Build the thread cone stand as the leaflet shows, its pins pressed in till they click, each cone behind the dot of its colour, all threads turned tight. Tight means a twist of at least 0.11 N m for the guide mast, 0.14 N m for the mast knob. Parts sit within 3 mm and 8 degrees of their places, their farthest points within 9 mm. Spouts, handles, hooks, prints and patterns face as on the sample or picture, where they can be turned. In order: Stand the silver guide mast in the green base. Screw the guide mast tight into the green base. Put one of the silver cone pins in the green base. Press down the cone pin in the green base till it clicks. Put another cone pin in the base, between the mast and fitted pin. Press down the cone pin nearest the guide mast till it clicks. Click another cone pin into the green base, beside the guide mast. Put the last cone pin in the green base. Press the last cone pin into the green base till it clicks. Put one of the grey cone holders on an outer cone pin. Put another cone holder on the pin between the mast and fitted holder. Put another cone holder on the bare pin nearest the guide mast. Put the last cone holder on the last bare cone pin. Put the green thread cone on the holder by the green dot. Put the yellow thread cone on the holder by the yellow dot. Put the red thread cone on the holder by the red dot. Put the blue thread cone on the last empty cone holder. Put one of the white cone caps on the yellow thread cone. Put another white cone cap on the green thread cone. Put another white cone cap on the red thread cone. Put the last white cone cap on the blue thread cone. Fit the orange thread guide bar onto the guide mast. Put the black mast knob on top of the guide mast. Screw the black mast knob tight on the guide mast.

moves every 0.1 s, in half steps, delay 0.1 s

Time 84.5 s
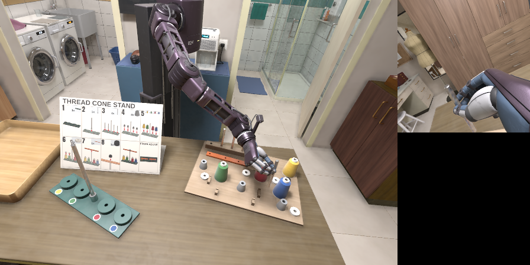C538 R572616365580537453449500414005t513531605i519548606m505547605r491536548l482535544e497568420

R465530475501502501500
R437542468501504501500
R421548465501506501500
R409548463503506500500
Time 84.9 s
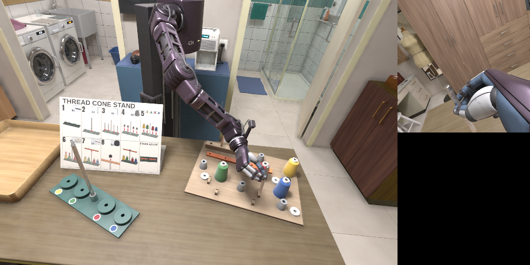C538 R562621361579538452448500415005t513531605i519548606m505547605r491536548l482535544e493570419

R404544464503506500500
R400540466501504501500
R400536468501506501500
R396530470501506501500
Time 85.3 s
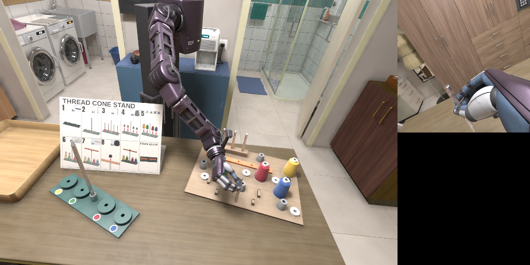C538 R542628355577539449444501417005t513531605i519548606m505547605r491536548l482535544e481571417

R395528472501506501500
R394524474501506501500
R395520475503506500500
R394518477503508500500
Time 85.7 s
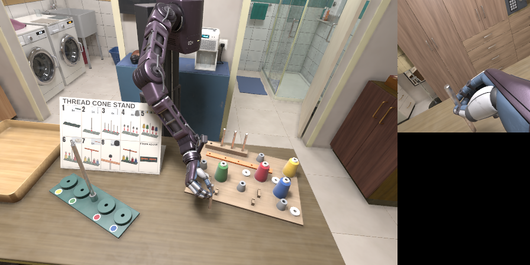C538 R519632351574540446441501419005t513531605i519548606m505547605r491536548l482535544e468570415

R392516478501508501500
R391512479501508501500
R391510479501508501500
R389508481501508501500t501509498i500494498m500495497
